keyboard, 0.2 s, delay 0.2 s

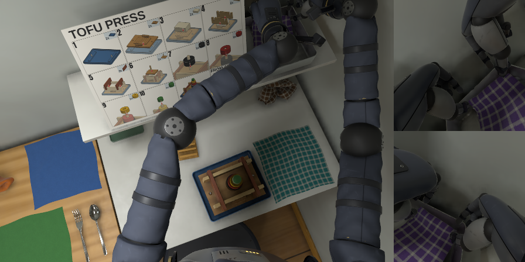R 282 734 592, -25 96 14, -30 -21 93, 8, tips 15 30 124, 15 63 126, 6 43 74, -10 40 66, -22 39 59. L 196 735 572, -8 89 45, 4 45 -89, 9, tips 15 -30 125, 15 -63 126, 6 -43 74, -10 -40 66, -22 -39 60. Base. Camera 1180, 1 96 30, 100 -1 0

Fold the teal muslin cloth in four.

R> d3 r8 s16 x1 L> d2 r9 s16
